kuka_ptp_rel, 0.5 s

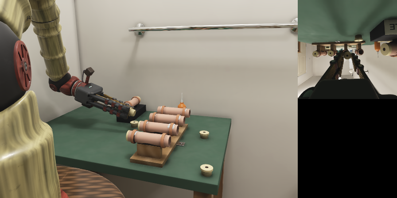R joints -10 52 20 72 -53 93 -30, 605 -127 78, -37 -87 -31, 92 -39 0, 28. Torso joints 152. Camera -233 -183 336, 97 -3 -26, -4 -100 -2

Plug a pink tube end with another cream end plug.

PTP_REL {A1 2.10, A2 3.64, A3 1.90, A4 0.18, A5 -5.77, A6 4.99, A7 3.78}
GRIP(17.9)
